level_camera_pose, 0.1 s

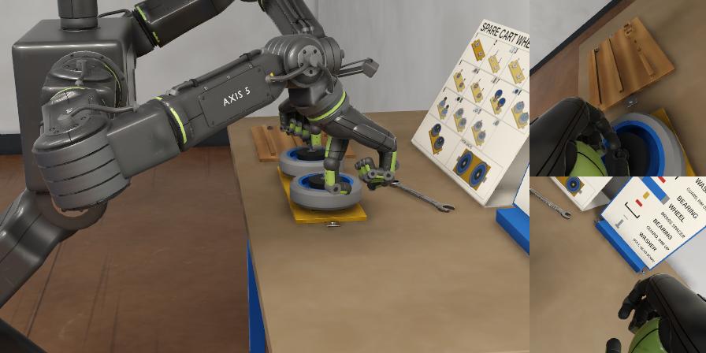R 124 389 1110, 0 100 0, 93 0 36, 13, tips 18 27 107, 17 67 107, 7 43 74, -10 40 66, -22 39 59. L 78 457 1576, 0 100 1, 24 1 -97, 5, tips 18 -31 107, 18 -57 108, 6 -44 74, -10 -40 66, -21 -39 59. Base. Camera 508, -1 31 95, 100 2 0
R531597528500600500593500536013t500500500i500500500m500500500r500500500l500500500 L520614644500600501524501403005t500500500i500500500m500500500r500500500l500500500 B500500500

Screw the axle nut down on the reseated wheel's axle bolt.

R531597527500600500593500536014t499500499 L520614644500600500511500401003t500499499i500500499
